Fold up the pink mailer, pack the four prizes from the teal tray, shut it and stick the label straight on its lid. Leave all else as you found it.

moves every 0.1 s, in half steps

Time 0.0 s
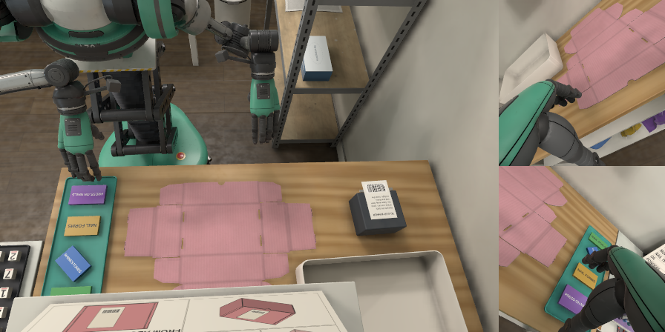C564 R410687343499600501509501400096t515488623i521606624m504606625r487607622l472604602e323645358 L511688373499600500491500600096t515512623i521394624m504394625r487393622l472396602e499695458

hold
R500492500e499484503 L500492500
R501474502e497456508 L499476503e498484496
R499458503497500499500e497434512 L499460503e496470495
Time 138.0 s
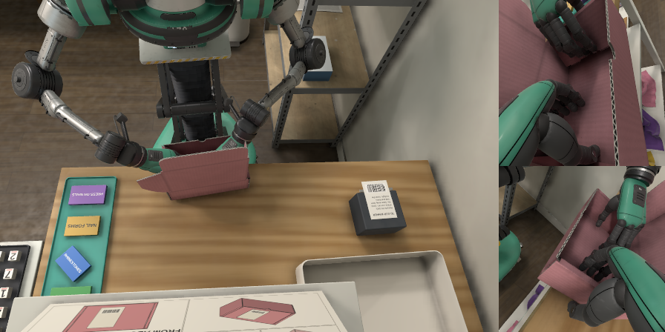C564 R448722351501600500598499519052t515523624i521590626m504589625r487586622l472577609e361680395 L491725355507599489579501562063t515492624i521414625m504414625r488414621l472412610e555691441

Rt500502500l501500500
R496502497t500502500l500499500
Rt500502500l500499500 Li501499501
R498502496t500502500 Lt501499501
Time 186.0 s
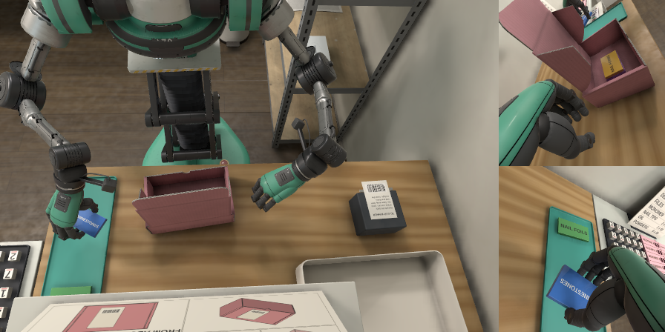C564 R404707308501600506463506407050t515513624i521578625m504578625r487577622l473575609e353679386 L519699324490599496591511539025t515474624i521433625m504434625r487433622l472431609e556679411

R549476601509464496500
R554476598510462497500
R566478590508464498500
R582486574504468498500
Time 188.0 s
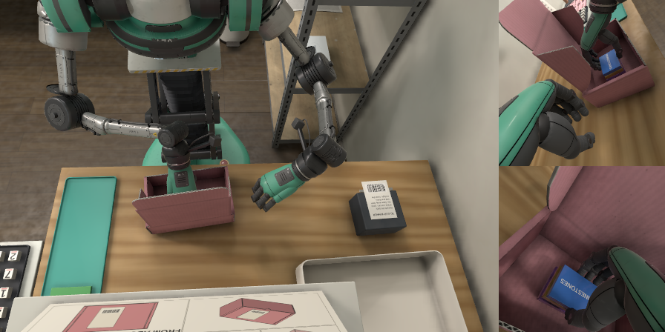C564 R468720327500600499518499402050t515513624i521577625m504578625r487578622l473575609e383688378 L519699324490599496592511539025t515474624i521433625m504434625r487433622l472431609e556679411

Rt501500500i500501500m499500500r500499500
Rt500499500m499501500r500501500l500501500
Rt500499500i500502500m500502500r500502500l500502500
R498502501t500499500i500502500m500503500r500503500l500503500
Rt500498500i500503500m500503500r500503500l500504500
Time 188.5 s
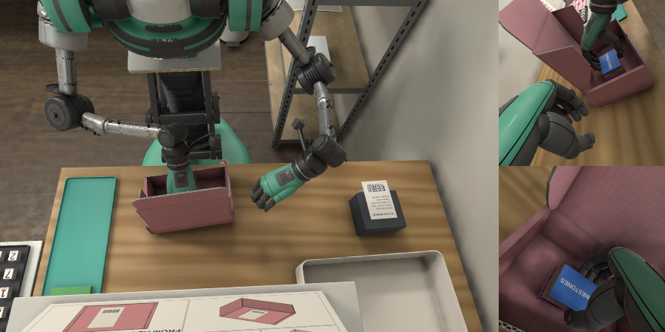C564 R468721327500600499518499402055t515510624i522580625m504580625r487579622l473576609e383689378 L519699324490599496591511539025t515474624i521433625m504434625r487433622l472431609e556679411

Rt500494500i500508500m500508500r500509500l500512500
Rt500495500l500510500
Rt500497500
hold
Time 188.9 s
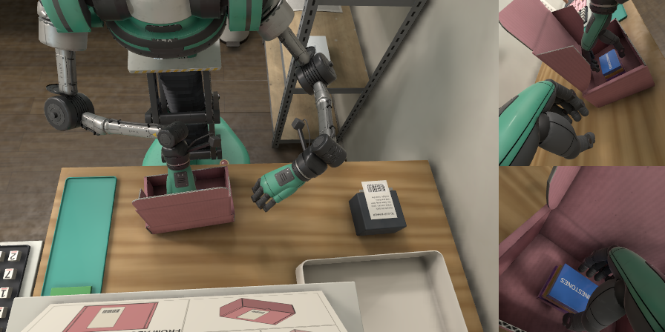C564 R468721327500600499518499402067t515505624i522587625m504588625r487588622l473588609e383689378 L519699324490599496592511539025t515474624i521433625m504434625r487433622l472431609e556679411

Rl500501500
hold
Rt500501500l500501500
Rl500502500
hold
R499484503
R500456504
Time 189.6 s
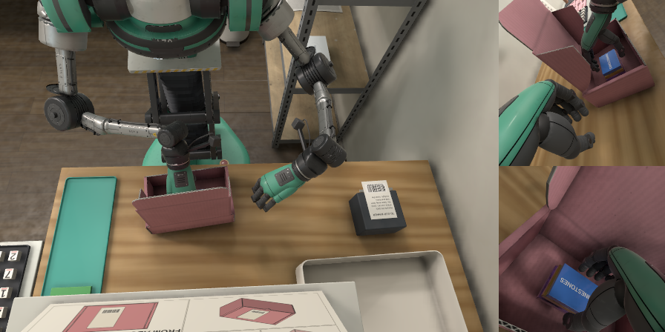C564 R467720327500600499518499402067t515506624i522587625m504588625r487588622l473589609e383688378 L519699324490599496591511539025t515474624i521433625m504434625r487433622l472431609e556679411

R495432518e501486484
R488420535e495486485
R469430551504500500500e483492497
R445452562507502501500e463500511
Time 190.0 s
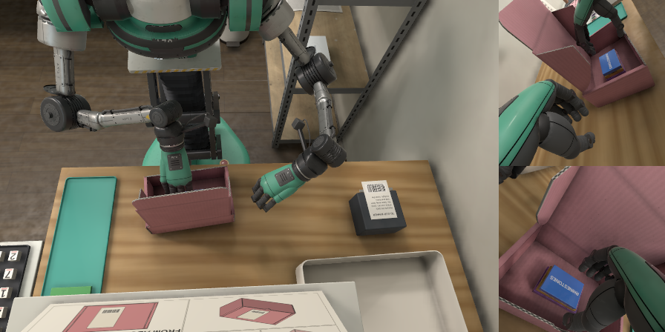C564 R464704334500600500518500402067t515506624i522587625m504588625r487588622l473589609e381686376 L519699324490599496591511539025t515474624i521433625m504434625r487433622l472431609e556679411

R421474549510506502500
R404490517510512502500
R395498493510516502500
R391500481510516502500
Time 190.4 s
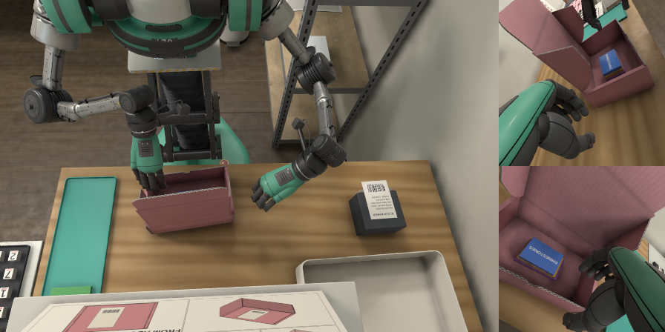C564 R445701339500600506510506401067t515506624i522587625m504588625r487588622l473589609e367686382 L519699324490599496591511539025t515474624i521433625m504434625r487433622l472431609e556679411

R391500477510518502500
R393500476509518500500e424470532
R399502466507516501500
R412504447503512501500
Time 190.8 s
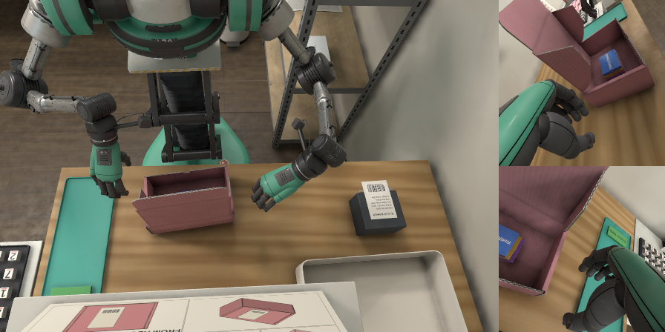C564 R422701334501599512497512401067t515506624i522587625m504588625r487588622l473589609e351680389 L519699324490599496591511539025t515474624i521433625m504434625r487433622l472431609e556679411

R430510425
R451514408496500502500
R465516399494496501500
R471518398491496500500
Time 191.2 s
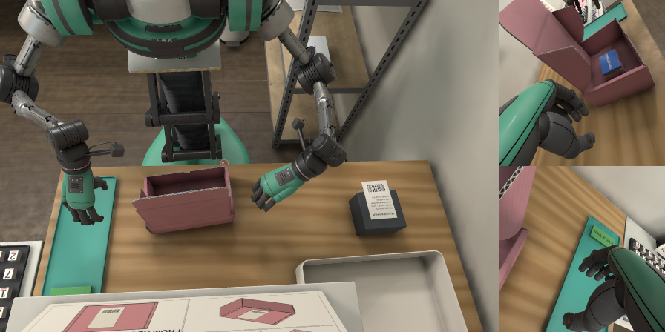C564 R410704315501599511496511401067t515506624i522587625m504588625r487588622l473589609e349677388 L519699324490599496591511539025t515474624i521433625m504434625r487433622l472431609e556679411

R473518398491496500500
R473518398492496502500
R473518398492494502500
R473518398491494500500
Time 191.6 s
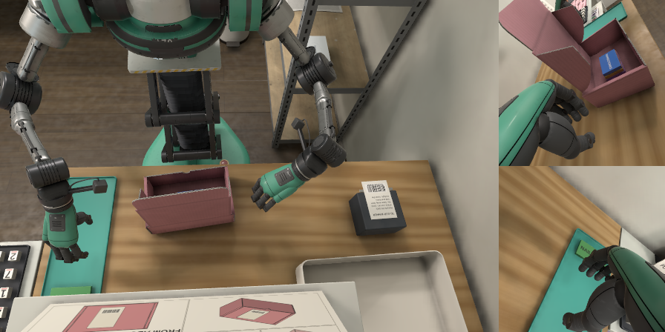C564 R403708292500600507500507400067t515506624i522587625m504588625r487588622l473589609e354676381 L519699324490599496592511539025t515474624i521433625m504434625r487433622l472431609e556679411

R473518398491496500500
R473518398491496500500
R474522399491496500500
R475526403492496502500
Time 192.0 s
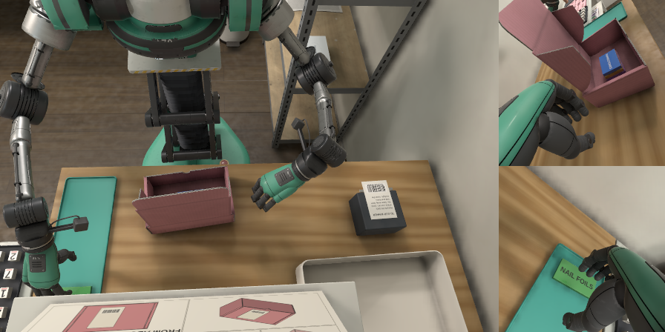C564 R397713270501600502503502400067t515506624i522587625m504588625r487588622l473589609e363673371 L519699324490599496592511539025t515474624i521433625m504434625r487433622l472431609e556679411

R483522428494496501500
R495510467
R501500493
hold
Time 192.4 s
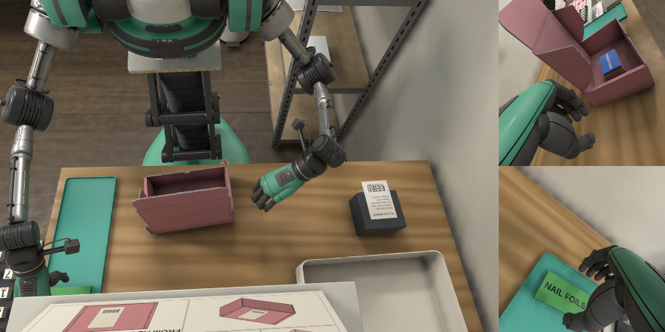C564 R394716260501600500504500400067t515506624i522587625m504588625r487588622l473589609e368670366 L519699324490599496592511539025t515474624i521433625m504434625r487433622l472431609e556679411

hold
R502526499
R502548499
R502548499
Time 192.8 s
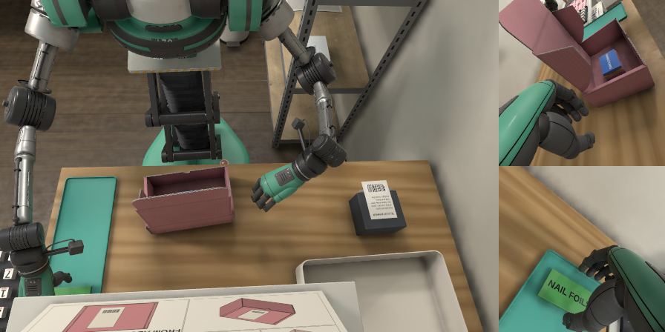C564 R394721261500600499504499400067t515506624i522587625m504588625r487588622l473589609e370671366 L519699324490599496591511539025t515474624i521433625m504434625r487433622l472431609e556679411

R500534500498500501500
R500520500
hold
hold
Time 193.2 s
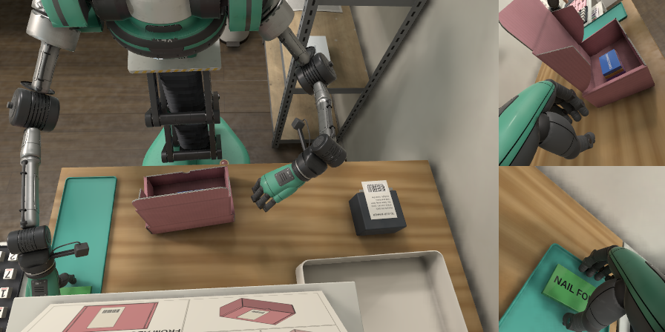C564 R394726260500600499504499400067t515506624i522587625m504588625r487588622l473589609e371673367 L519699324490599496592511539025t515474624i521433625m504434625r487433622l472431609e556679411

Rt500503500i499496500m500497500r500497500l499499500
Rt500509500i499491500m500492500r500492500l499494500
Rt500512500i500487500m500488500r500488500l499491500
Rt500512500i500488500m500488500r500488500
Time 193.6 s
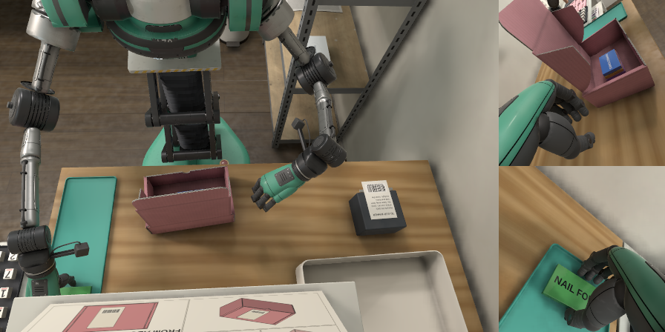C564 R394725260500600499504499400049t515513624i521577625m504578626r487579622l472580610e371673367 L519699324490599496592511539025t515474624i521433625m504434625r487433622l472431609e556679411

Rt500510500i500495500m500495500r500495500l500493499
Rt500499500i500499500m500500499r500494500l500496500
Rt500505499i500498499m500499499l500495500
Rt500510499i500495499m500497499r500498499
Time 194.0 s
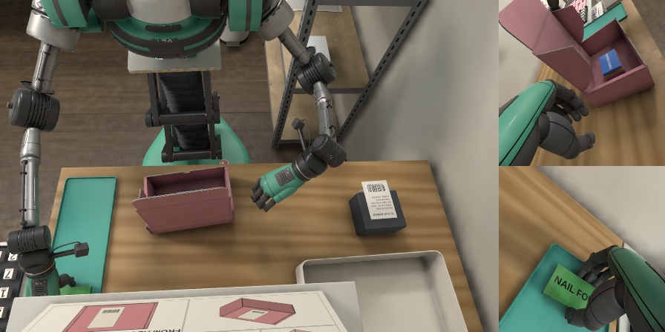C564 R394726260500600499504499400047t515513624i521575625m504576625r487574622l472574610e371673367 L519699324490599496591511539025t515474624i521433625m504434625r487433622l472431609e556679411

Rt501514498i500494499r500498499
hold
Rt500514498i500492499m500496499r500499500l500498500
Rm500495499
hold
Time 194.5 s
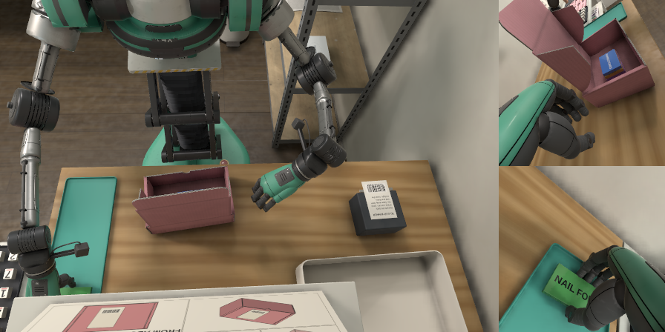C564 R394726260500600499504499400045t515515624i521575625m504575625r487574622l472572610e371673367 L519699324490599496592511539025t515474624i521433625m504434625r487433622l472431609e556679411

R499494503
R500464504e484488499
R503436512
R512434543503502501500
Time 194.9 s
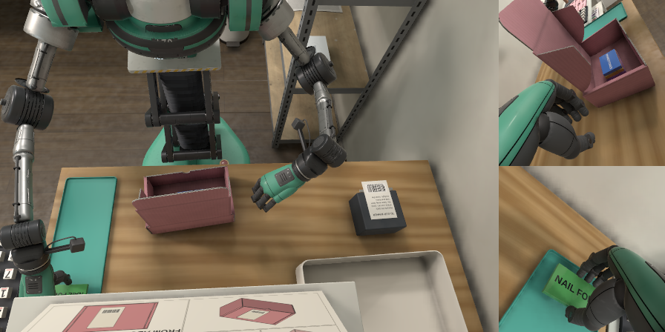C564 R395717263500600499504499400045t515515624i521575625m503575625r487574622l472571610e368671367 L519699324490599496591511539025t515474624i521433625m504434625r487433622l472431609e556679411

R522452578506504499500
R527468598506504499500
R529476606507504501500
R531480610509504500500
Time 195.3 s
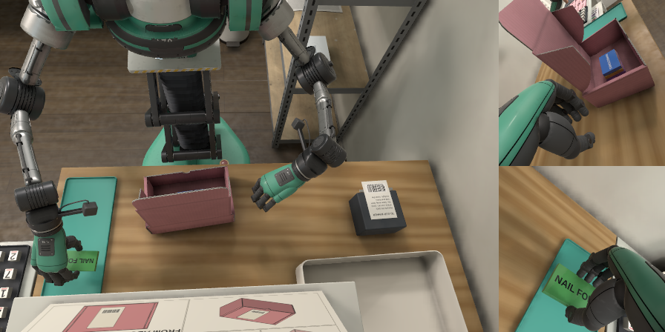C564 R401710284500600503501503400045t515515624i521575625m503575625r487574622l472571610e357675377 L519699324490599496591511539025t515474624i521433625m504434625r487433622l472431609e556679411

R533480611509504500500
R533480611509506500500e466504536
R531480610509506500500
R531482610509504500500
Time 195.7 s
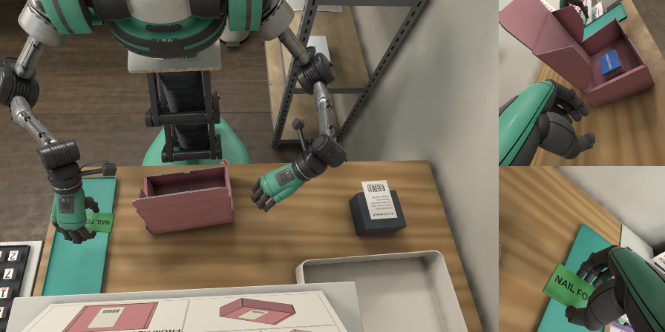C564 R408705308500600507497507400045t515515624i521575625m503575625r487574622l472571610e350676385 L519699324490599496592511539025t515474624i521433625m504434625r487433622l472431609e556679411

R532482609509504500500
R539482608509504500500
R547482602508502498500
R568488581504494498500
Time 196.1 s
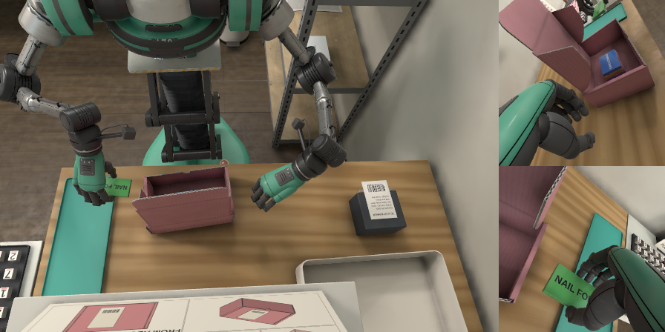C564 R418701330501599511495511401045t515515624i521575625m503575625r487574622l472571610e348678390 L519699324490599496592511539025t515474624i521433625m504434625r487433622l472431609e556679411

R590492559498488501500
R603496539496484500500
R609498528496482500500e574522460
R610500525494482501500e577518461
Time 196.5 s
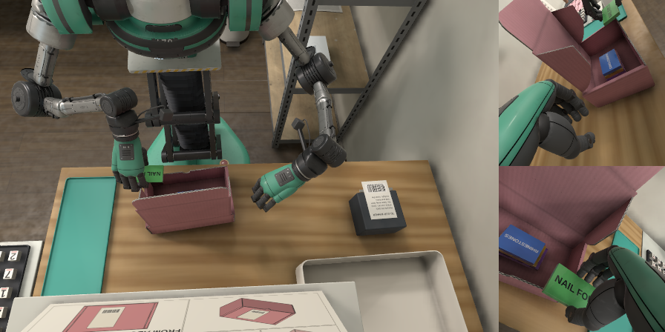C564 R440701338499600508507508401045t515515624i521575625m503575625r487574622l472571610e361684384 L519699324490599496592511539025t515474624i521433625m504434625r487433622l472431609e556679411

R610500520493482499500e578514464
R602504504492484497500
R591510483490490498500
R574522460492494497500t499513498m501495499r501498500
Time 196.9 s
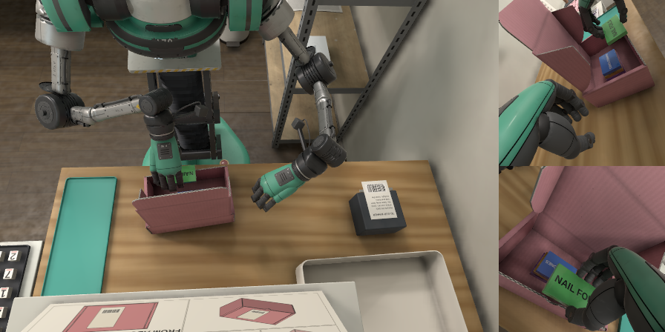C564 R461703337499600502517502401045t515515624i521575625m504575625r487574622l472571610e378686377 L519699324490599496592511539025t515474624i521433625m504434625r487433622l472431609e556679411

R556534446492498497500
R533552449
R514564460
R502556477
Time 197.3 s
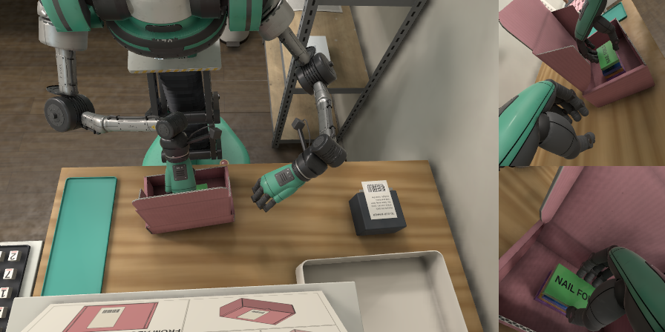C564 R468714327500600499517499402045t514515624i521575625m504575625r488574622l472571610e384687376 L519699324490599496592511539025t515474624i521433625m504434625r487433622l472431609e556679411

R497540490
R496522497
Rt500510499i500494499m500496499
Rt500504500i500498500m500499500r500499500
Rt500499500i500501500m500501500r500501500l500501500
Ri500502500m500502500r500502500l500502500
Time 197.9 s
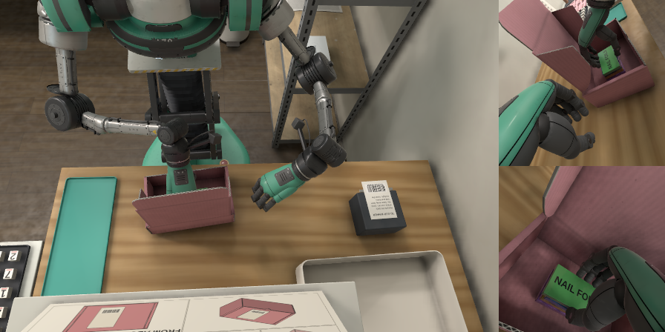C564 R468717327500600498517498402047t514513624i521575625m504576625r488574621l472572610e384688377 L519699324490599496591511539025t515474624i521433625m504434625r487433622l472431609e556679411

Rt500499500i500503500m500503500r500503500l500503500
Rt500498500i500503500m500503500r500503500l500503500
Rt500495500i500506500m500506500r500507500l500507500
Rt500494500i500508500m500508500r500511500l500514500
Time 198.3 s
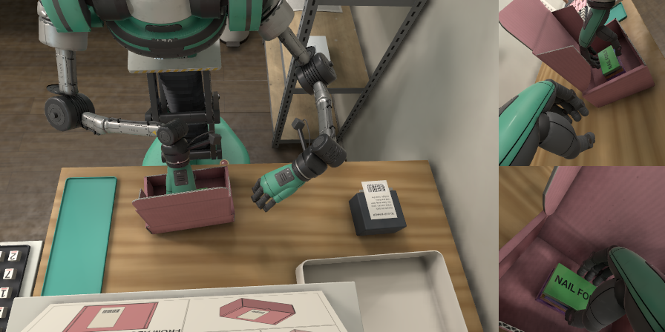C564 R468718327500600499517499402053t514511624i521579625m504580625r488578622l472576610e383688377 L519699324490599496591511539025t515474624i521433625m504434625r487433622l472431609e556679411

Rt501496500m500506500r500508500
Rt501499500
hold
hold
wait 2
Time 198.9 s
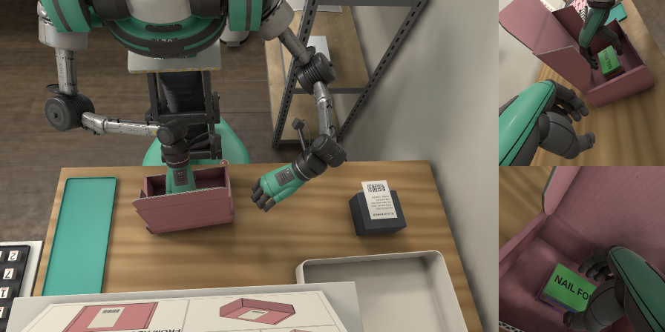C564 R468718327500600499517499402063t515508624i521585625m504585625r488586622l472588610e383688377 L519699324490599496591511539025t515474624i521433625m504434625r487433622l472431609e556679411

R498470505t500507500i500494500m500494500r500494500l500496500e498490487 L495504480504502503500t500495500i500505500m500505500r500505500l500505500
R497438512t500512500i500488500m500489500r500489500l500491500 L491510458508504507500
R500414518497500499500t500513500i500488500m500488500r500488500l500490499 L488512448509506509500t500495500i500505500m500506500r500505500l500505500
R502402523496500497500t500511500i500488500m500488500r500488500l500491499 L486512449510506506500t500496500i500504500r500503500l500504500
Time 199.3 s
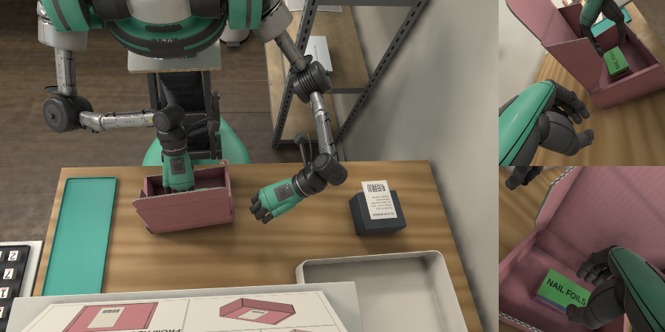C564 R467704330501600497517497402040t515519624i521574625m504574625r488575622l473578609e384686375 L517701316485599502592513537015t515469624i521438625m504439626r487438622l472436609e552678402

R507394514493498495500t500508500i500495500m500495500r500495500l500491500 L486510451508506507500t500496499i500502499m500502499r500502500
R513392505489498492500t500502500i500496500m500495500r500495500l500495500 L483512455508506507500t500499500i500502500m500501500
R517392498488500493500t500503500l500496500e528462462 L474514459507506505500t500496499i500502499m500502499
R518392496488500493500i499497500m500498500e520442450 L466516467505508506500t501490497i500505499m500503499
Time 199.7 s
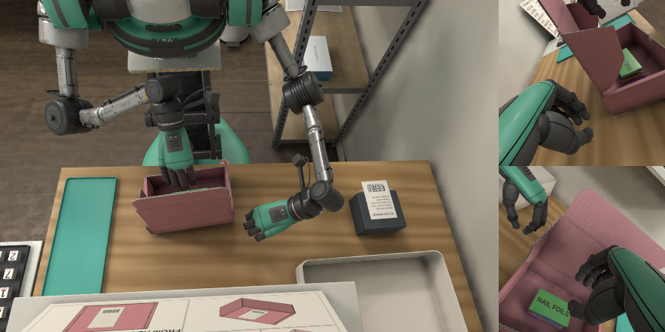C564 R471681330506599489517488402029t515524624i521568625m504568625r488569622l473571609e389680368 L512704306481598509593515533008t515465624i521441625m504441625r487440622l472438609e544675389

R515392495489498492500t500501500i500499500e513428445 L458518478503510505500t500499500i500501500m500501500
R516390497489498492500t500501500e506416444 L455518489502510504500t501495499i500502500m500501500
R516392492488498493500e503404445 L453518494502510504500t499506502i500497501m500498501
R518400482488500493500e498398454 L454516496502510504500
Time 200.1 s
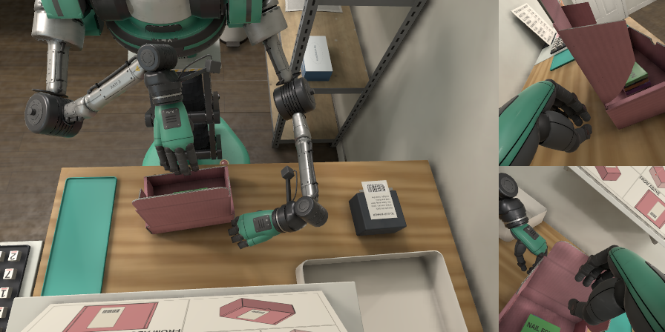C564 R474657328512597480517478404027t515526624i521568625m504568625r488568622l473570609e391662356 L502708304478597513595518526005t515462623i521442625m504442625r487440622l472438609e537674383

R523434460493500495500e497420470 L452520497502510504500
R525468437e505454487 L452516497502510504500
R523492424499500498500e507474492 L452518497502510504500
R523500427e503470492 L454518498502510504500
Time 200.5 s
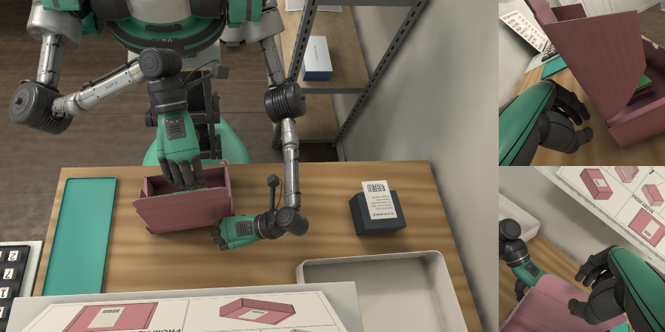C564 R480651314514597478517476404027t515526624i521568625m504568625r488568622l473570609e392649352 L492712304476596517596520519010t515466624i521441625m504441625r487440622l472438609e531673379

R515502453499500498500e499476494 L472512498
L491500500
hold
L501498502
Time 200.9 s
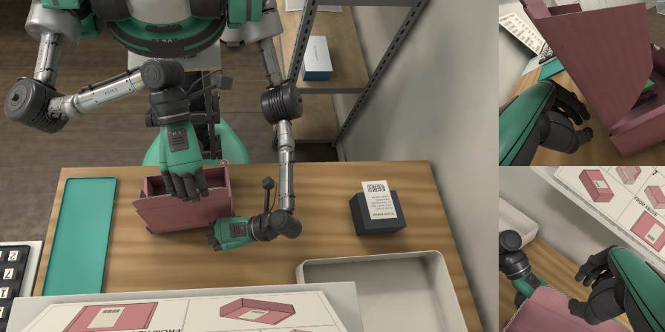C564 R481651310514597478517476404027t515526624i521568625m504568625r488568622l473570609e392646351 L489713303476596517596521517010t515466624i521441625m504441625r487440622l472438609e529673378

hold
hold
R499522498502500499500 L499504507
R499540498504500500500 L499508516
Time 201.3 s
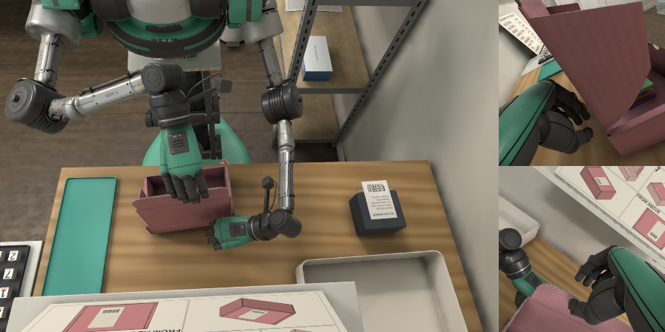C564 R481654310514597479517477404027t515526624i521568625m504568625r488568622l473570609e392647351 L489714304476596517596521517010t515466624i521441625m504441625r487440622l472438609e529674379

R498548496 L499512521
R498544496503500501500t500503500i500497500m500497500r500497500l500497500 L498510519
R499528498503500501500t500505500i500495500m500495500r500495500l500495500 L499506512
Rt500505500m500495500r500495500l500495500
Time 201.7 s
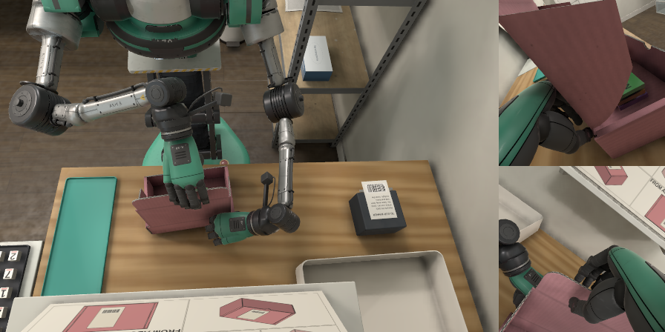C564 R481662310514597481517479404020t515529624i521564625m504564625r488565622l473567609e390652352 L489716307476596517596521517010t515466624i521441625m504441625r487440622l472438609e531677382

Rt500505500i500495500m500495500r500495500l500495500
Rt500504500i500495500m500495500r500495500l500495500
Rt500504500i500495500m500495500r500495500l500495500
Rt500504500i500495500m500495500r500495500l500495500
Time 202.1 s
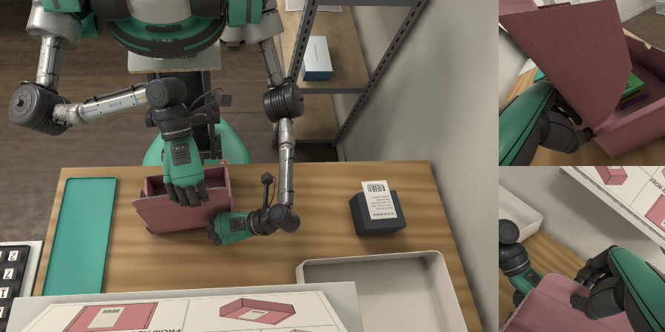C564 R481662310514597481517479404009t515534624i521558626m504558625r488559622l473561609e390652352 L489716307476596517596521517010t515466624i521441625m504441625r487440622l472438609e531677382

Rt500505500i500495500m500495500r500495500l500495500
Rt500505500i500494500m500495500r500495500l500495500
Rt500505500i500494500m500495500r500495500l500495500
Rm500496500r500496500l500496500
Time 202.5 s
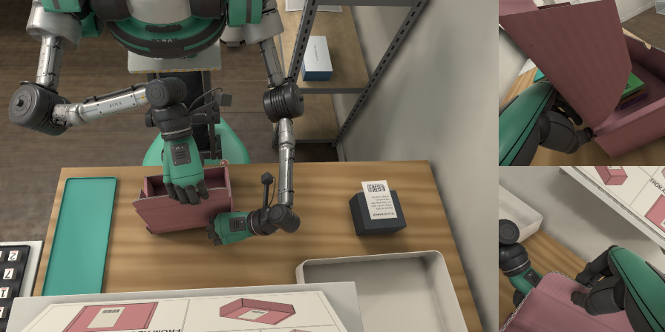C564 R481662310514597481517479404001t515537625i522553626m504553626r488553622l472555609e390652352 L489716307476596517596521517010t515466624i521441625m504441625r487440622l472438609e531677382

Rt500508497i499496498m500499499r500495500l500495500
R498500501497500499500t501516494i499494497m500498498r500498499l501499500
R497502508480500496500t502522490i499491495m500497497r500497498l501498499
R495504518463500493500r500496498
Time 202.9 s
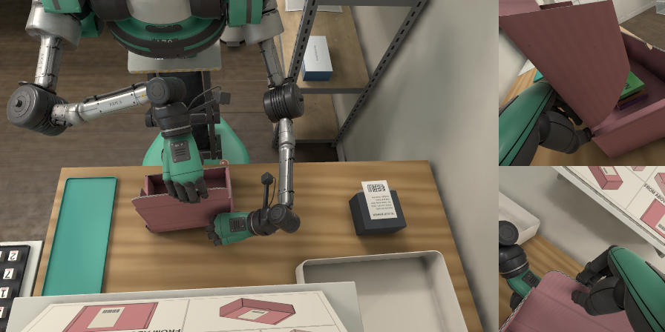C564 R480662310516595472517469406000t515539624i521553625m504553625r487552622l472554609e389652353 L489716307476596517596521517010t515466624i521440625m504441625r487440622l472438609e531677382

R494504525454500493500t502521492i499489496m500495498r500497499e467516509
R495506527454500491500t502520492r501497499e469514510
R496510524453500489500r501496499e472520511
R496516524455500489500i498488495e476524514
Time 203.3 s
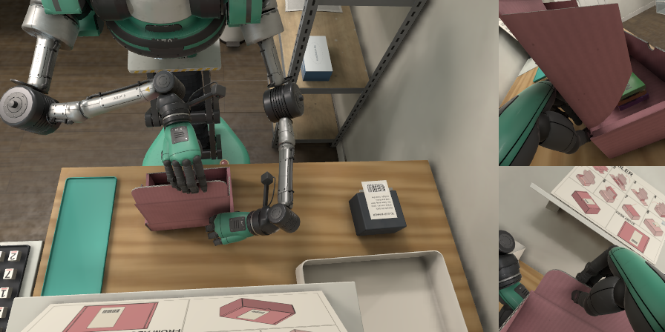C564 R479662315522578442514438423000t516539624i522554626m504552625r487551622l472554609e382656355 L489716307476596517596521517010t515466624i521440625m504441625r487440622l472438609e530677382

R495520522455500489500e478526515
R495524522455500489500e483526515 Li501501500
R494528520455498490500
R493532519455498490500
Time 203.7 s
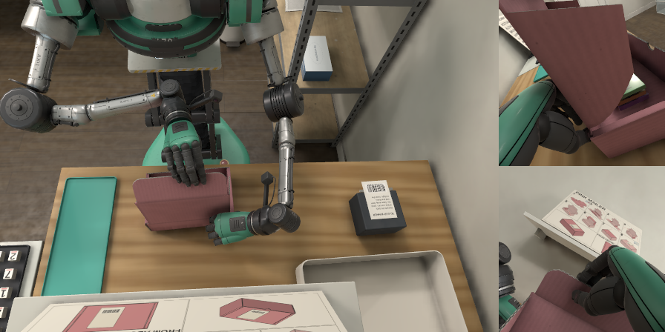C564 R479664320529553420510415448000t515540624i521554626m504552625r487551622l472555610e378661358 L489716307476596517596521518011t515466624i521440626m504441625r487440622l472438609e530677382

R494538514455498489500
R493546512455498489500e502526513
R494552510457496490500t501518493i499486494r501495497e507522510 Li500502500
R495556504464496491500e510524511
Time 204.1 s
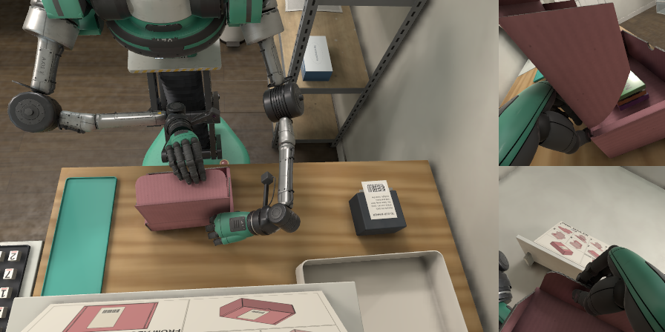C564 R478671324534521409505402479000t515540624i520553626m504553625r487552622l473553609e378666361 L489716308476596517596521517010t515466624i521440626m504441625r487440622l472438609e530677382

R495560498472496493500e513524509
R496552495482496495500t501514495i500491497m501496498r501496498l499500500
R499522498505510502500t501506498i500498499m500499499r500498500l500501500
R501490502531524509500t501501499i500502500m500501500r500500501l500502500
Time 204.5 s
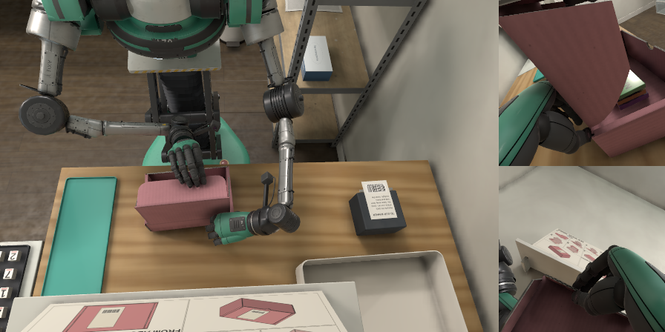C564 R478677324532516406504401484000t514538625i520553625m504554625r487554623l473553609e380670362 L489716307476596517596521517010t515466624i521441626m504441625r487440622l472438609e531677382

R501476506544528512500t501500499i500502500r500501500l500502500 Li499500499
R500472504546524513500t501500499i500502500m500501500r500501499l500503500e521502499
R499468498549514514500t500499500i500502500m500502500r500502499l500503500e516492492
R502464495551506513500t500495500i500507500m500506500r500506499l500507500e511486490 Li500499500
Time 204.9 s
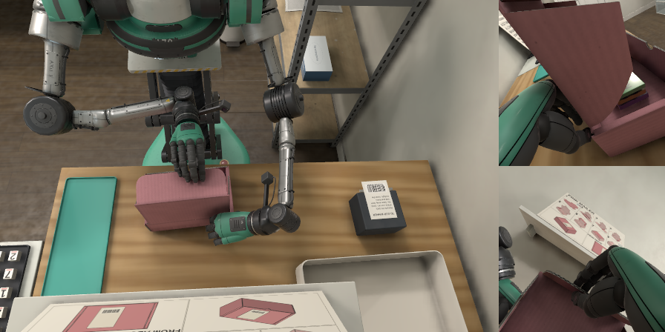C564 R478672325515550415509413451004t515537624i520556626m504557626r487556622l473556609e384671362 L489716308476596517596521517010t515466624i520441625m504441625r487440622l472438609e531677382

R501464493552502511500t500489500i500513499m500512499r501512499l500510500e513486489
R501462493551500509500t500484500i501518499m500517499r501515499l500516501e517484490
R502464495551500509500t500482501i501517500m500517500r500517500l499514501e525486488
R504464494551500509500t500485500i501513500m500513500r500512500l500516500e533484486
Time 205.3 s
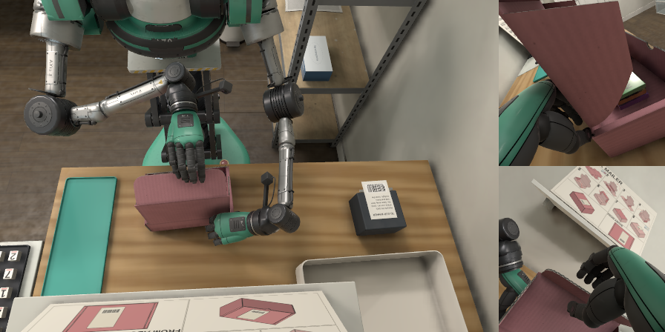C564 R478665324510579440514439422041t515519625i521576625m504575625r487574622l472574610e387668359 L489716307476596517596521517010t515466624i521441625m504441625r487440622l472438609e530677382

R503466492551500509500t500491500r500510500l500511499e540480485
R501464488550498507500i500503500r500505500e540474485
R497460470546496502500e522458481
R494458450538496500500l500501500e501440475
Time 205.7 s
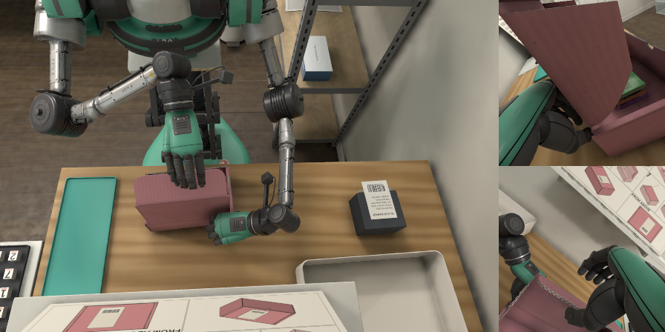C564 R478658320508595471517470406052t515513624i521581625m504580625r487580622l473583609e394661356 L489716307476596517596521517010t515466624i521441625m504441625r487440622l472438609e531677382

R496472437523498498500e487436477
R502490439510500497500e483446484
R504498462e489470490
R501500488499500498500
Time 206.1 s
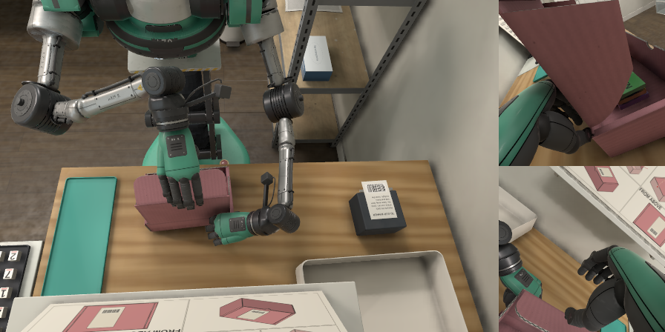C564 R478656310509597479517478404052t515513624i521581625m504580625r487581622l473583609e392650352 L489716307476596517596521517010t515466624i521441625m504441625r487440622l472438609e530677382

hold
hold
hold
hold
R497522508500504500500t500498500i500502500m500503500r500503500l500502500 L482500495500502500500
